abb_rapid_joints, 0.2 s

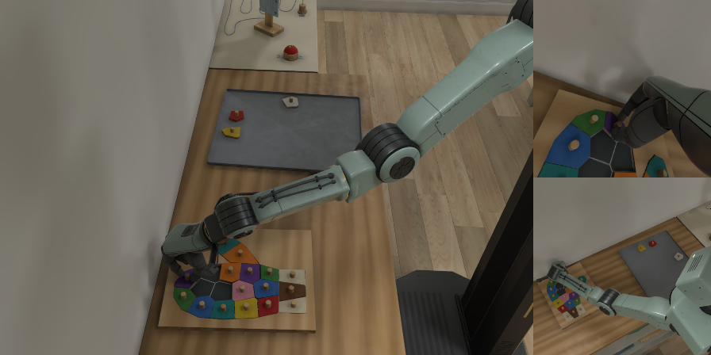R joints -26 46 42 -29 -63 53, 796 263 37, 0 -1 -100, 94 -33 1, 6, tips 19 38 149, 21 73 150, 8 53 87, -13 49 78. Torso joints 706. Base. Camera 586 976 1046, 3 -72 -70, -100 -5 1
MoveAbsJ [-25.9,46.1,41.6,-29.3,-63.0,52.9], vmax, fine, tool0;
g_MoveTo 6.2;
Set_thumb [19.3,37.7,149.2];
Set_index [21.0,73.3,150.1];
Set_middle [8.0,52.7,87.2];
Set_ring [-13.3,48.5,77.5];
Set_torso [705.8];
Set_base [0.0,0.0,0.0];

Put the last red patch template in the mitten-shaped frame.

MoveAbsJ [-25.8,45.7,43.8,-28.9,-64.5,51.9], vmax, fine, tool0;
g_MoveTo 10.9;
Set_thumb [19.3,34.8,149.2];
Set_index [20.0,77.2,150.1];
Set_middle [8.1,52.7,89.2];
Set_ring [-13.3,48.6,78.9];
